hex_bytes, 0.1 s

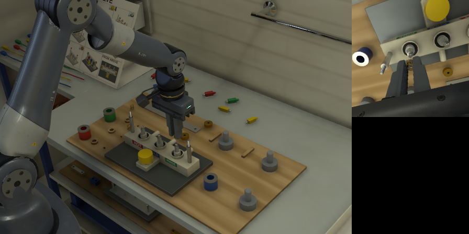R -63 874 1175, 1 100 1, -73 0 68, 11. Base. Camera 1768, -4 57 82, 100 7 0

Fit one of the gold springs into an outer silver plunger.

80680285D800800800EB6800800800
